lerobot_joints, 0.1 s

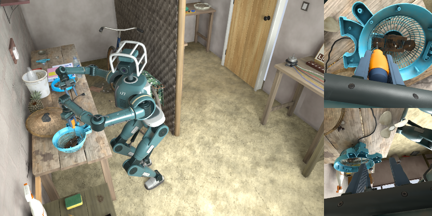R joints 59 71 -38 99 123 -99 -62, 398 -296 247, -10 65 -76, -99 -11 3, 46. L joints 91 2 -79 72 88 -103 12, 478 -40 188, -2 3 -100, 84 53 0, 28. Torso joints 256. Base. Camera 596 1409 1349, -40 -68 -62, -86 51 -1
{"right_j1.pos": 59.3, "right_j2.pos": 70.8, "right_j3.pos": -38.4, "right_j4.pos": 98.9, "right_j5.pos": 123.4, "right_j6.pos": -99.0, "right_j7.pos": -61.5, "right_grip.pos": 41, "left_j1.pos": 90.7, "left_j2.pos": 2.2, "left_j3.pos": -78.7, "left_j4.pos": 71.6, "left_j5.pos": 87.7, "left_j6.pos": -103.2, "left_j7.pos": 11.6, "left_grip.pos": 26, "t1.pos": 256.4, "forward.pos": 0.0, "left.pos": 0.0, "turn_left.pos": 0.0}

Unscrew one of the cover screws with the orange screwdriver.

{"right_j1.pos": 59.4, "right_j2.pos": 70.6, "right_j3.pos": -38.4, "right_j4.pos": 98.7, "right_j5.pos": 123.3, "right_j6.pos": -99.2, "right_j7.pos": -61.4, "right_grip.pos": 41, "left_j1.pos": 89.2, "left_j2.pos": 2.0, "left_j3.pos": -77.9, "left_j4.pos": 70.8, "left_j5.pos": 87.9, "left_j6.pos": -103.1, "left_j7.pos": 39.1, "left_grip.pos": 0, "t1.pos": 256.2, "forward.pos": -0.1, "left.pos": 0.1, "turn_left.pos": 0.0}
